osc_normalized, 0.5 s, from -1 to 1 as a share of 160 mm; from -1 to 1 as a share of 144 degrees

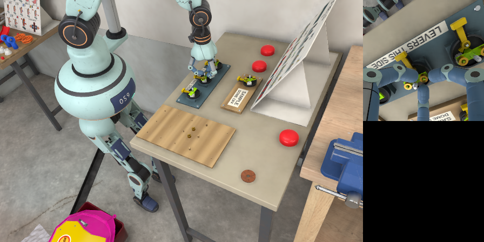R 355 180 32, -1 0 -100, 88 48 -1, 19, tips 0 -17 133, 15 8 133, -15 9 133. Base. Camera 820 -603 744, -44 54 -72, 86 49 -16

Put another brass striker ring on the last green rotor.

[0.013, -0.069, 0.172, 0.000, 0.000, -0.007, 0.73, 0.000, 0.000, 0.000, 0.000, 0.000, 0.000, 0.000, 0.000, 0.000, 0.000, 0.000, 0.000]
